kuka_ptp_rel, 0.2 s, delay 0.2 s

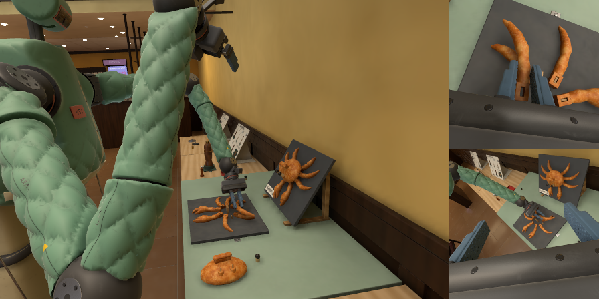R joints 41 43 1 133 -83 86 20, 586 -231 1520, 36 82 -45, 79 -52 -32, 110. L joints 94 41 -143 104 5 12 -117, 683 160 924, 9 -70 -71, -99 -14 1, 20. Torso joints 911. Camera 527 -973 1469, 9 97 -24, 99 -11 -6

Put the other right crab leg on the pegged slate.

L: PTP_REL {A1 -0.99, A2 -0.57, A3 0.86, A4 1.24, A5 -0.20, A6 -2.19, A7 0.26}
L: GRIP(17.3)
